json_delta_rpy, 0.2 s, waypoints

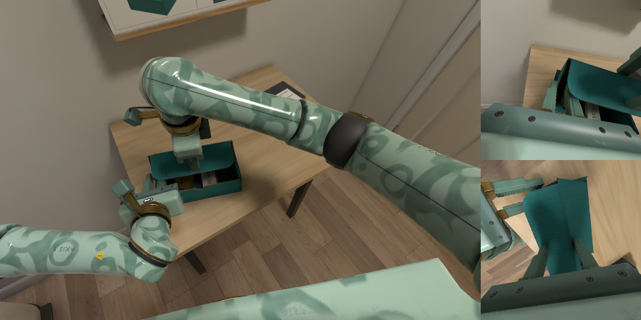R 440 35 174, 14 1 -99, 99 4 14, 51. L 425 132 125, 92 8 -39, 11 -99 5, 16. Base. Head -10 55. Camera 119 -13 596, 56 -10 -82, -18 -98 0

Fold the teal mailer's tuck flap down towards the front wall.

{"right": {"position": {"x": 1.0, "y": 0.0, "z": -0.8}, "rotation": {"roll": 0.1, "pitch": -0.3, "yaw": -0.2}}, "left": {"position": {"x": -12.6, "y": 6.5, "z": 5.8}, "rotation": {"roll": -0.3, "pitch": 1.1, "yaw": 0.0}}, "head": {"pan": -0.1, "tilt": 0.0}}
